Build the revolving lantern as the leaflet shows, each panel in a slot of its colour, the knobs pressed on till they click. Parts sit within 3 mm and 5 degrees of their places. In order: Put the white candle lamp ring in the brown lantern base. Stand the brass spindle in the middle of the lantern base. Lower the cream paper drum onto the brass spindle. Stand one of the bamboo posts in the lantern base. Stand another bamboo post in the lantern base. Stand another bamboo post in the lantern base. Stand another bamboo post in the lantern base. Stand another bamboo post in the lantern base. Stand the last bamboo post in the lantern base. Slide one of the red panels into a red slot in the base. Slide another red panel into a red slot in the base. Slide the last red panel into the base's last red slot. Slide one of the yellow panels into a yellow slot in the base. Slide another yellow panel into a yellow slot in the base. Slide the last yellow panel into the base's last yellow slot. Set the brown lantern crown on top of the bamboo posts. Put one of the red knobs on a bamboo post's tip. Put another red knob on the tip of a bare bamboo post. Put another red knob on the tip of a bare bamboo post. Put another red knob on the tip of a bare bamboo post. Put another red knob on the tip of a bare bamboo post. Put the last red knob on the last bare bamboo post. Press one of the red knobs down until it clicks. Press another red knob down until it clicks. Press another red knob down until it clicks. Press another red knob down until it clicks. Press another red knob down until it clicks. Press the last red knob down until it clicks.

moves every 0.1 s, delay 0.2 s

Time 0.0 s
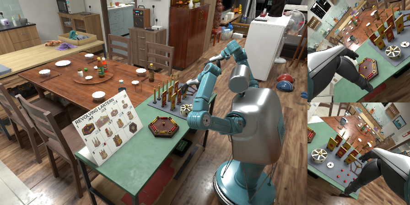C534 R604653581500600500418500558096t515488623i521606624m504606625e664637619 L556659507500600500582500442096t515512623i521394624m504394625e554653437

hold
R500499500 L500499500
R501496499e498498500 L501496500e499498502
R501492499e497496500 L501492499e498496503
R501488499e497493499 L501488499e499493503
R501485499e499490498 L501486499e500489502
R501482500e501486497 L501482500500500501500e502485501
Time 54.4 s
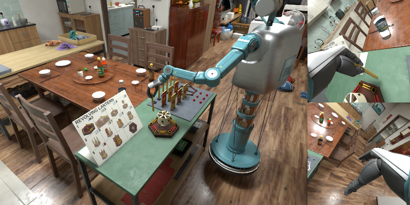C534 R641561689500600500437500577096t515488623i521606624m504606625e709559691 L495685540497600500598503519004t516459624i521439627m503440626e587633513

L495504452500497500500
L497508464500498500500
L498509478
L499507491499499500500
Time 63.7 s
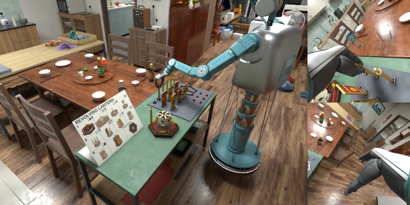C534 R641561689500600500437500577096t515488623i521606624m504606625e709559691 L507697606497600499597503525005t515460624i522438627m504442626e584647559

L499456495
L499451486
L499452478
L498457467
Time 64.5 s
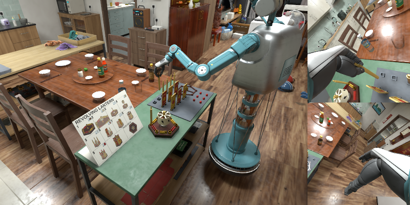C534 R641561689500600500437500577096t515488623i521606624m504606625e709559691 L507664586496600499597504525005t515460624i522438627m504442626e578638539

L496494445
L496496444
L496496444
L496497444
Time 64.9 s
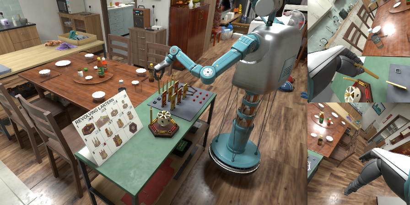C534 R641561689500600500437500577096t515488623i521606624m504606625e709559691 L505661560497600499597503525005t515460624i522438627m504442626e582634520

L496497444
L497497444
L497498444
L496499444
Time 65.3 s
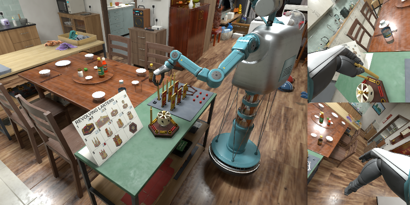C534 R641561689500600500437500577096t515488623i521606624m504606625e709559691 L505660539497600500597503525005t515460624i522438627m504442626e590634510

L496501444
L496507445
L497515447
L497526452
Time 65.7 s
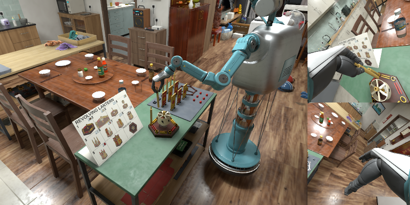C534 R641561689500600500437500577096t515488623i521606624m504606625e709559691 L504660515497600500597503525005t515460624i522438627m504442626e596635505

L497536460
L498545471
L499548482e506508503
L500540492
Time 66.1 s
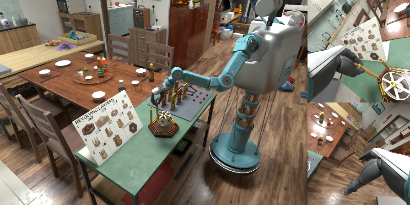C534 R641561689500600500437500577096t515488623i521606624m504606625e709559691 L503675497497600500597503525005t515460624i522438627m504442626e600638504

L500528498
L500514500
L500505500
hold
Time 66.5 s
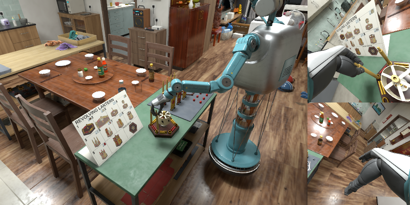C534 R641561689500600500437500577096t515488623i521606624m504606625e709559691 L503687495497600499597503525005t515460624i522438627m504442626e600640506

hold
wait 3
L501500501500500503500
L502501501499500505500
L502501500499500505500
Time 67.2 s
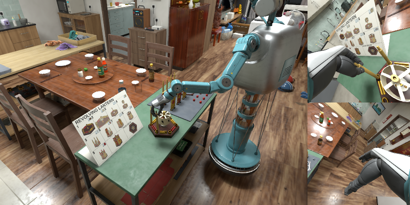C534 R641561689500600500437500577096t515488623i521606624m504606625e709559691 L503687495496600499597504525005t515460624i522438627m504442626e601641506

L502501500499500505500
L501502501
L501504500
L500504500
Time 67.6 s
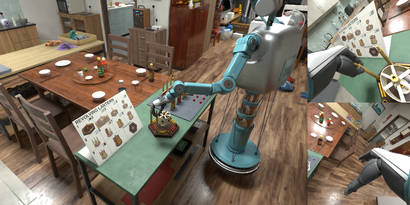C534 R641561689500600500437500577096t515488623i521606624m504606625e709559691 L504688495489599498596511525005t515460624i522438627m504442626e605644506

L500505500
L500505500
L500507500
L500509500
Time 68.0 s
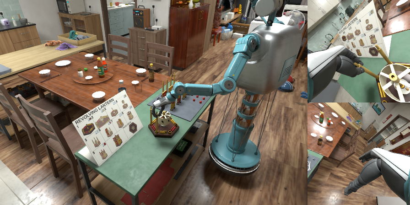C534 R641561689500600500437500577096t515488623i521606624m504606625e709559691 L504690495489599498596511525005t515460624i522438627m504442626e605644506

L500511500
L500507500
L500503500
hold
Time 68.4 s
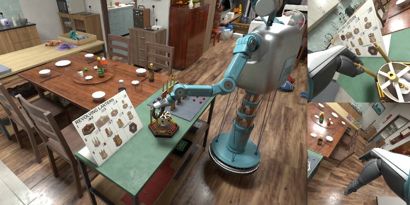C534 R641561689500600500437500577096t515488623i521606624m504606625e709559691 L504694495489599498596511525005t515460624i522438627m504442626e605645507

hold
L500502500t499499500i500502500m500502500
Lt500501500i500501500m500501500
Li500499500m500499500
Lt500501500i500498500m500498500
Lt500501500i500497500m500497500
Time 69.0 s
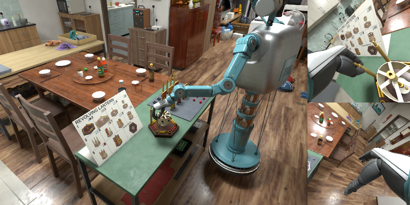C534 R641561689500600500437500577096t515488623i521606624m504606625e709559691 L504694495489599497596511525007t515462624i522438627m504442626e604645507

Lt500503500i500497500m500496500
Lt500509500i499495499m500492499
Lt500513500i499493498m500490499
Lt500511500i500495498m500493499
